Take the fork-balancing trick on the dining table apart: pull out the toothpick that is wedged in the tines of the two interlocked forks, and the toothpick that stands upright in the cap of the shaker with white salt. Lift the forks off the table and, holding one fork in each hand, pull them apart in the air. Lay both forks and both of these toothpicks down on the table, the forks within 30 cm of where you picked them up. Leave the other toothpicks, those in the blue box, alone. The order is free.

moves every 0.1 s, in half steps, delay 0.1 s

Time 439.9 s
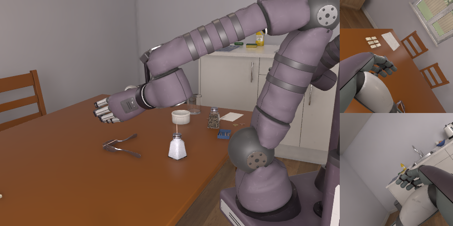C518 R615563609429510570565473571115t515476637i521609641m504609641r487610636l472611618e669508493 L464563484479519596591467527114t515524637i521391641m504391641r487390636l472389618e581508441

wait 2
Ri501500500r500488501l500497502
Ri502500500m501500500r501451491l498472508
Ri502500500m502500500r502429464l501433494
Rm502500500r504442438l505426459
Ri501500500r502473452l506456439
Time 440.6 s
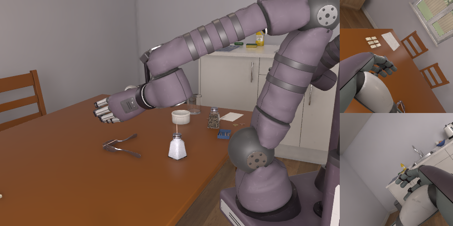C518 R615563609429510570565473571115t515475637i523609641m505609641r489558624l471575626e669508493 L464563484479519596591467527114t515524637i521391641m504391641r487390636l472389618e581508441

hold
Rr501499492l501503483
Rr500501494l501501495
Lm500502500
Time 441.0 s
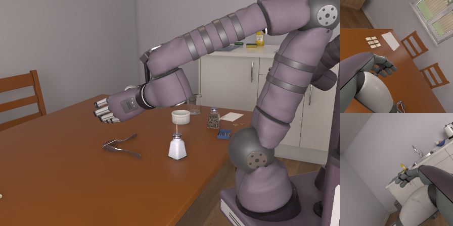C518 R615563609429510570565473571115t515475637i524609641m506609641r491531575l477531565e669508493 L464563484479519596591467527114t515524637i521391641m504391641r487390636l472389618e581508441

Rl501500498 Li498500500m500520499r500512501l500503502
Li496500500m500552482r501549491l498528508
Li495500500m502565459r502571464l501567494
Li496500500m503548445r504558438l505574459
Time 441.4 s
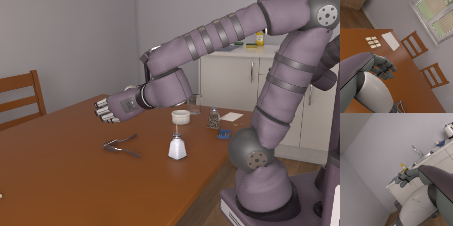C518 R615563609429510570565473571115t515475637i524609641m506609641r491532571l478531563e669508493 L464563484479519596591467527105t515524637i519391641m504417637r488411636l471398622e581508441

Lr502527452l506544439
Lr502505474
Lm500500495r500500491l501497483
Rt500501501i500499500m500499500 Lt500499500i500501500r500499495l501499495
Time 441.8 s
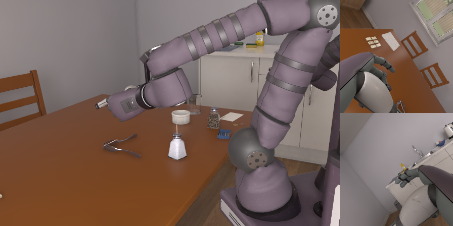C518 R615563609429510570565473571115t515475637i524609641m506609641r491532571l478531562e669508493 L464563484479519596591467527082t515525637i515390641m507465582r491469575l477470568e581508441

R483506497500494497500t500511502i500488500m500488500 L498506513501504501500t500489502i500512500
R453516494497486494500 L495518532503510503500t500486502i500512500m500500499
R418528489495476489500t500513501i500489500m500488500 L490534559504518504500t500485502i500512500
R394538487493468484500t500507500i500490500m500490500 L487546580505526506500i500512500e392476461
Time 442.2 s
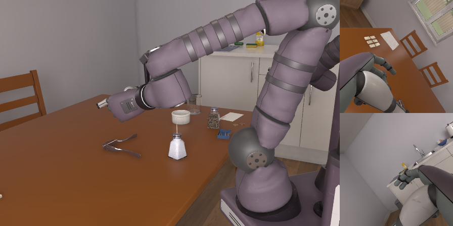C518 R612564609427511568563472573100t515485639i524599641m506600641r491532571l478531562e668508494 L464564486481518596591467525069t515516639i515401641m507465580r491468570l477469563e579507440

R380542483492462483500t500506500i500495500m500495500 L488556593507532507500i500512499e365478473
R376546482492460483500t500504500i500496500m500496500 L490558597507534507500i500512493e349482485
R375546477492460483500t500512501i500496500m500495499r500500498l500500499 L495560595508536509500t500496498i500512486e343492496
R376546473494458481500t500502501i500499500m500499500r500500499l500501500 L501558589508538509500t500492496i500512485
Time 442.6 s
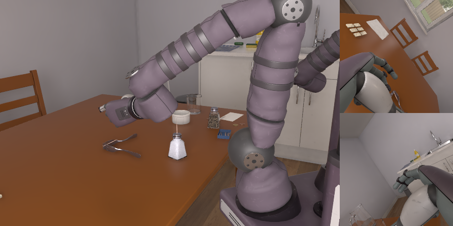C518 R593572605417521551544471585083t515493639i524591641m506591641r491532571l478531562e663508501 L462573501497515599595470508051t515507640i515416638m507465580r491468570l477469563e558504434

R378548469492458480500t500498500m501500500l500500501 L507556581508540509500t500489490i500511490
R379548465492458480500i500501500m500501501r500500501l500500501 L512552571508538509500t499489485i500511496
R384546461492456480500 L519550561510538510500t500490486i501510499
R387546455492456480500 L525548553511538509500t500489492i501511500
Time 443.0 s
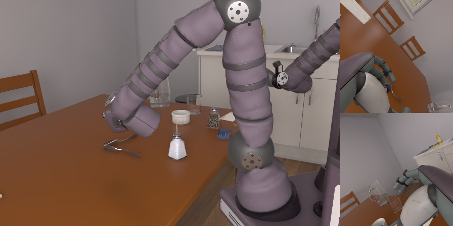C518 R571580599410533529519471594080t515495640i524590641m507589641r491532570l478532563e655509508 L464582515519511598596475485031t515494630i515432623m507465580r491468570l477469563e533505436

R393546453492456480500 L530544546510540507500t500490497i500505500
R397546446492456480500 L534542539508540509500t501488499i501504500
R403546440491456481500 L540540531508540509500t501490499
R407546433491456481500 L546538526508538509500t500498500
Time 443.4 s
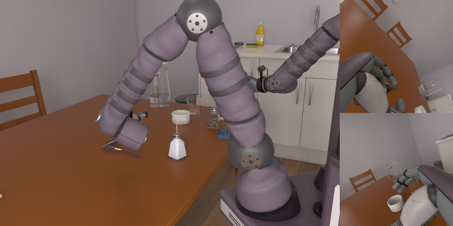C518 R552589590410544503491475596080t515494640i524590641m506589641r491532570l478532563e649511515 L469590524540507591591481462012t515480622i516441623m507465580r491468570l477469563e515510440

R416544428492458480500 L549536520508538509500t500498498i501508496m500500498r500500498l500499498
R421542421492456480500 L550534516508538509500t500499500i499500500m500500501r500500499l500499500
R426542415492456480500 L552532514508540509500t500497499i500502499m500500501
R428544414492456480500e471520533 L552532514508540509500t500499501i499496502r500500501l500500501
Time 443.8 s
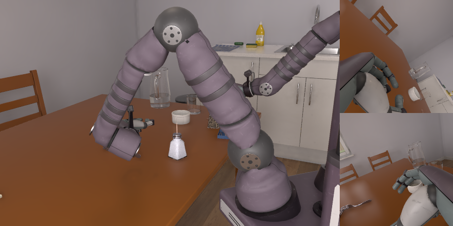C518 R537598577418554479464482592080t515494640i524590641m506589641r491532570l478532563e643513520 L478597527559506581581488442004t516475621i517446621m507465579r491468569l477468562e503516444

R429544413492456480500 L553532516508540509500
R428544408491456481500 L552532514508540509500
R435540416492460483500 L549530514508536509500
R443534427493466484500 L543524511507530507500
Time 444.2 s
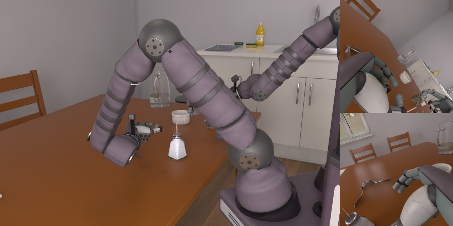C518 R525606561434561456440492580080t515494640i524590641m506589641r491532570l478532563e638517527 L487603529576506565565495424005t516474622i516442623m507465580r491468570l477468563e494522448

R461522449496476490500 L531516507505522506500
R480512470497486494500 L517508503
hold
hold
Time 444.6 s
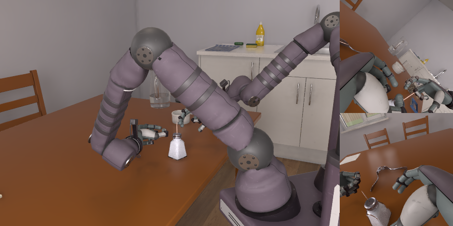C518 R518611550447564445428500569080t515494640i524590641m506589641r491532570l478532563e635523533 L493606530584507554554500416005t516474622i516442623m507465580r491468570l477468563e490526452

hold
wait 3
L504496499
R503496497
hold
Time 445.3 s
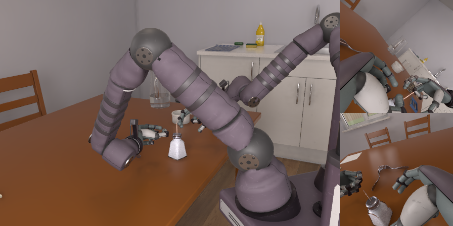C518 R517611550447564444427500569080t515494640i524590641m506589641r491532570l478532563e635523534 L494606530584507553553500415005t516474622i516442623m507465580r491468570l477468563e490526452

L503498497
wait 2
R501502499 L503498500
R490514490 L508498503
R477532481 L512500507
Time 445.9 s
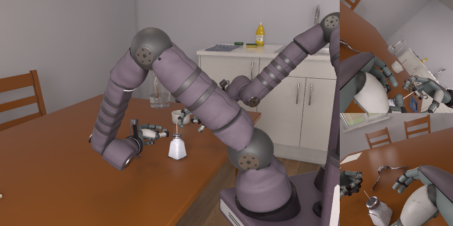C518 R518611550447564444427500569080t515494640i524590641m506589641r491532570l478532563e636523534 L494606530584507553553500415005t516474622i516442623m507465580r491468570l477468563e490526452

R461550470 L518500513500498500500
R455560463 L521502516
R455556460 L522502518
R462548465 L519500515
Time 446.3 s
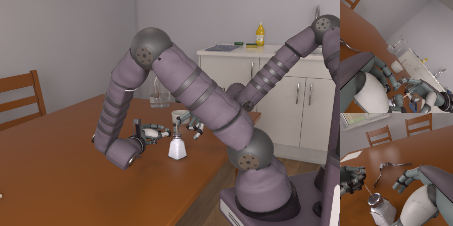C518 R512618546448564444427500568080t515494640i524590641m506589641r491532570l478532563e627525534 L496607532584507554554500416005t516474622i516442623m507465580r491468570l477468563e490526452

R470536471 L517500512
R478528474 L515500510
R486518483 L511500506500498500500
hold
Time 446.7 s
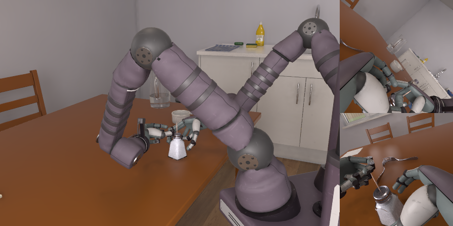C518 R506626540447564444427500569080t515494640i524590641m506589641r491532570l478532563e616527532 L499607535584507554554500416005t516474622i516442623m507465580r491468570l477468563e490526453

hold
hold
hold
Rt500511500i500488500m500488500
hold
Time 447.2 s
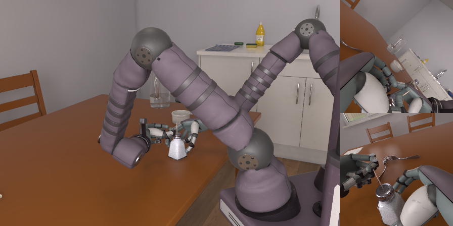C518 R505627539447564444427500569080t515494640i524590641m506589641r491532570l478532563e615527532 L499607535584507555555500416005t516474622i516442623m507465580r491468570l477468563e490526453

Rt500511500i500488500m500488500
Rt500508500i500488500m500487500
Rt500507500i500488500m500487500
Rt500506500i500487500
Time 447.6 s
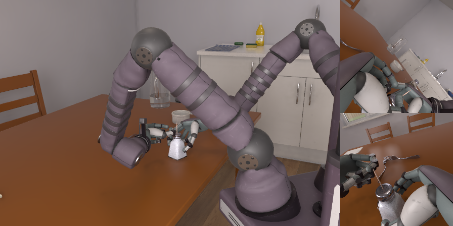C518 R505627539447564444427500569051t515508640i524574641m506573641r491532570l478532563e615527532 L499607535584507555555500416005t516474622i516442623m507465580r491468570l477468563e490526453

Rt500496500i500499500m500498499
Rt500505499i499499498m500496497r500500498l500500498
Rt501514498i499496497m500494496r500500496l500500497
Rt501520498i499493498m500492497l500500497
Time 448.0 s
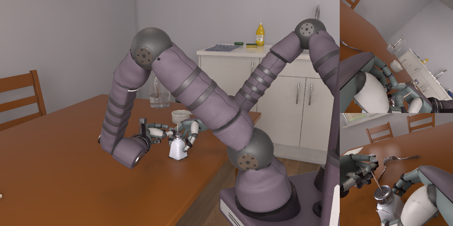C518 R505627540447564444427500569046t515507640i524567641m506568641r491532570l478532562e615527532 L499607535584507555555500416005t516474622i516442623m507465580r491468570l477468563e490526453

Rt500517498m500491497r500501496l500500497
Rt500520497i499489498m500488497r500501496l500501497
Rm500487496l500501497
Rr500501497l500501497
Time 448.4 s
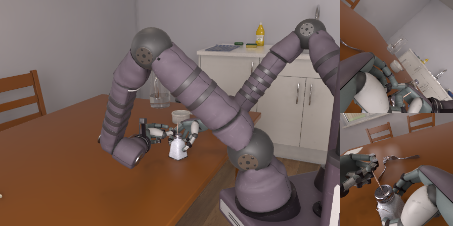C518 R505627539447564444427500569043t516510640i524567640m506568641r491533564l478532558e615527532 L499607535584507555555500416005t516474622i516442623m507465580r491468570l477468563e490526453

Rr500501497l500501497
hold
Rm499488496r500501497l500501498 L504498502
L515498505
Rr500502498l499501498 L528500512
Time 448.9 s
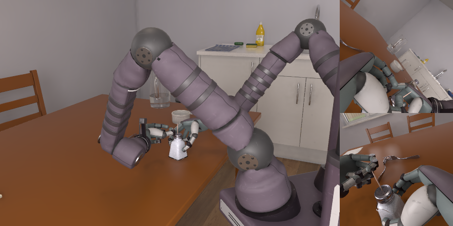C518 R505627540447564444427500569043t515510640i524567641m507568641r491534560l478534554e615527532 L499607535584507555555500416005t516474622i516442623m507465580r491468570l477468563e490526453

L535500514
L533500515
L529500514
L526500514
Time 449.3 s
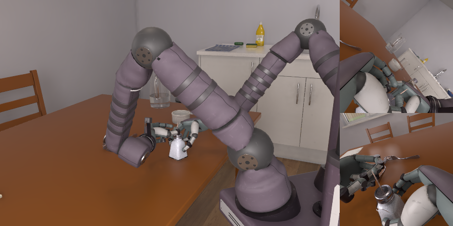C518 R505627539447564444427500569043t515510640i524567641m506568641r491536558l477535552e615527532 L504607538584507554555500416005t516474622i516442623m507465580r491468570l477468563e490526454

L520500509
hold
hold
hold
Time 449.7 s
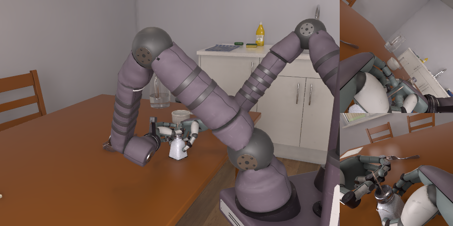C518 R505627540447564444427500569043t515510640i524567641m506568641r491536558l477535552e615527532 L507608539584507555555500416005t516474622i516442623m507465580r491468570l477468563e490526455

Lt501495500i501505500
hold
Li501506500
Li500506500
Lt500499500i500505500
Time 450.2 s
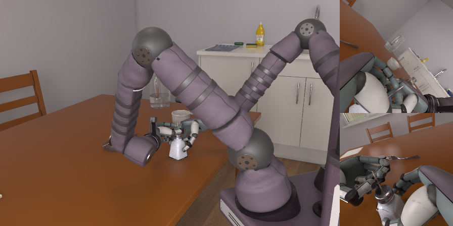C518 R505627540447564444427500569043t515510640i524567641m506568641r491536558l477535552e615527532 L507608539584507555555500416000t517469622i517447623m507465580r491468570l477468563e490526455

Lt500498500i500506500
Lt500497500
Lt500497500i500501499
Lt500496500
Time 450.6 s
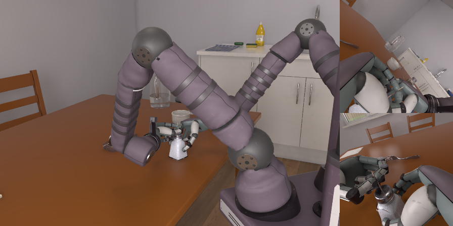C518 R505627540447564444427500569043t515510640i524566641m506568641r491536558l477535552e615527532 L507608540584507555555500416000t517467622i517452624m507465580r491468570l477468563e490526455

Lt500500499i501504498m500500499r500500499
Lt500499498i501507497m500500496r500500496l500500497
hold
Lt501497499m500500496r500500496l500499497
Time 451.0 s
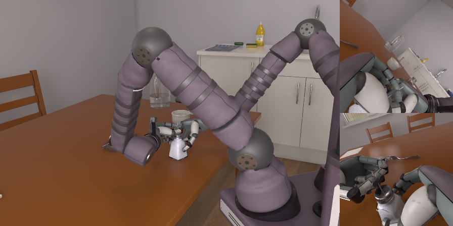C518 R505627540447564444427500569043t515510640i524566641m506568641r491536558l477535552e615527532 L507608540584507555555500416000t517467622i518453623m507465578r491468569l477468562e490526455

Li501504498m500500496r500499496l500499497
Lm500500496l500499497
L501494499m500500496r500499497l500499497
L501486499m500500496r500499497l500499497
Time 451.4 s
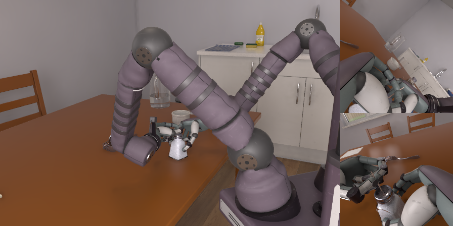C518 R505627540447564444427500569043t515510640i524566641m506568641r491536558l477535552e615527532 L507608540584507554555500416000t517467621i518454623m507465573r491467563l477467557e490526455

L503476500
L504466499t500497499m500499498r500499498l500499498
L504458499
L501452499
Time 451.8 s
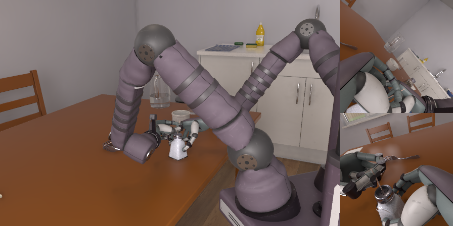C518 R505627540447564444427500569043t515510640i524567641m506568641r491536558l477535552e615527532 L507605540584507554555500416000t517466621i518455623m507465569r491466560l477466554e493524454

L501458499
L501472499
hold
hold
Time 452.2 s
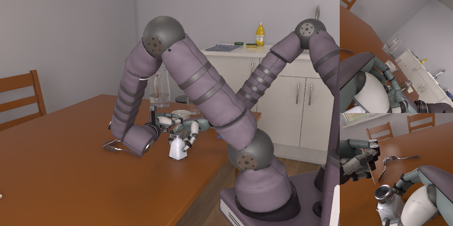C518 R505627540447564444427500569043t515510640i524567641m506568641r491536558l477535552e615527532 L507598540584507555555500416000t517466621i518455623m507464568r491465560l477465554e498519451

Rt502520497i498489497m500488497l500501500
hold
L499498499500500503500
L478504488495502513500
L453510479488504525500
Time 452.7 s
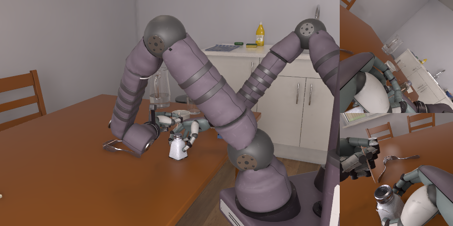C518 R505627539447564444427500569043t516509640i524566641m507567642r491536558l477536552e615527532 L507598539584507554555500416000t517466621i518455623m507464568r491465560l477465554e498519451

L429516468483504535500
L419518463479504539500
L415520462479506542500t501496498i500503499m500499499r500499500
L415520462477506543500
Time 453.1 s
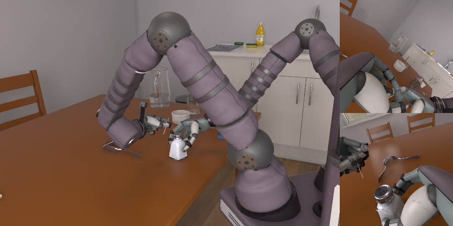C518 R505627539447564444427500569043t516509640i524566641m507567642r491536558l477536552e615527532 L495602534581528551552502415000t517466621i518455623m507464568r491465559l477465554e501517449

L415520462479506545500
L416520463479504545500
L416520463479504545500t500497499
L416522463477506543500
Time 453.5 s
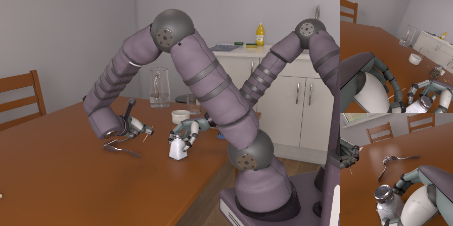C518 R505627539447564444427500569043t516509640i524566641m507567642r491536558l477536552e615527532 L480607527573554543549504413000t517466621i518455623m507463567r491464559l477465554e503516448

L416522463477506543500
L418522465477506543500t501496498
Rt500520497i499490497m499489496 L419522463479504545500i501503499
L419522463479506545500
